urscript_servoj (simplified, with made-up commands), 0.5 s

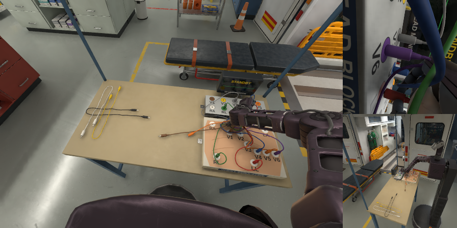R joints 71 38 -121 76 4 -69 66, 584 -343 908, 19 -82 -54, 98 17 8, 2, tips 13 28 90, 15 46 92, 6 38 53, -9 36 47, -18 35 42. Torso joints 783. Base. Head 8 57. Camera 119 8 1491, 54 8 -84, 14 -99 0
servoj([1.2320, 0.6613, -2.1146, 1.3296, 0.0638, -1.2125, 1.1582])
rq_move(249)
set_thumb([0.013, 0.028, 0.090])
set_index([0.015, 0.046, 0.092])
set_middle([0.006, 0.038, 0.053])
set_ring([-0.009, 0.036, 0.047])
set_little([-0.018, 0.035, 0.042])
set_torso([0.783])
set_base([0.000, 0.000, 0.0000])
set_head([0.1390, 0.9962])

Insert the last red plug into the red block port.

servoj([1.2066, 0.6437, -2.1165, 1.2968, 0.0552, -1.2021, 1.1661])
rq_move(255)
set_thumb([0.018, 0.048, 0.078])
set_index([0.021, 0.027, 0.076])
set_middle([0.006, 0.037, 0.054])
set_little([-0.018, 0.035, 0.043])
set_base([0.000, 0.000, 0.0002])
set_head([0.1376, 0.9962])
